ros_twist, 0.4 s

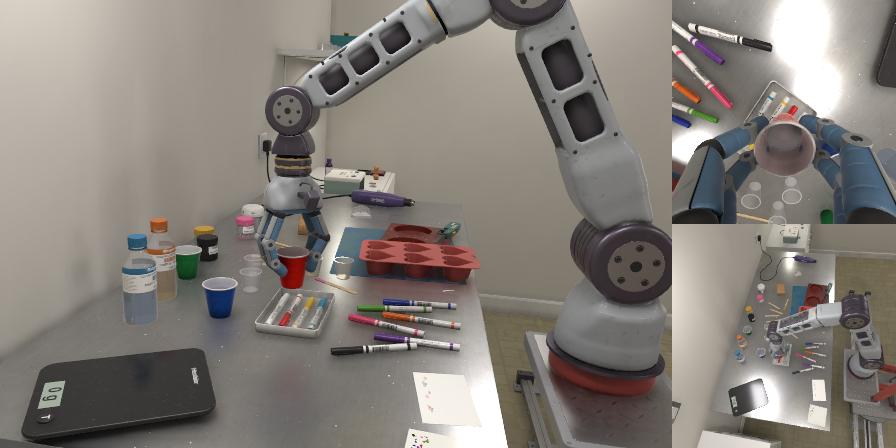R 817 24 116, -3 3 -100, 80 60 -1, 33, tips 18 -24 147, 18 25 147, -18 24 147, -18 -24 147. Base. Camera 605 890 423, 15 -95 -26, -98 -17 5

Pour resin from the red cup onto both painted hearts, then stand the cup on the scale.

twist: {linear: {x: 0.107, y: 0.191, z: -0.004}, angular: {x: -0.03, y: -0.02, z: 0.26}}
gripper: {position: 0.018}
thumb: {thumb_x: 0.000, thumb_y: 0.000, thumb_z: 0.000}
index: {index_x: 0.000, index_y: 0.002, index_z: 0.000}
middle: {middle_x: 0.000, middle_y: 0.000, middle_z: 0.000}
ring: {ring_x: 0.000, ring_y: 0.000, ring_z: 0.000}
cmd_vel: {linear: {x: 0.000, y: 0.000}, angular: {z: 0.000}}
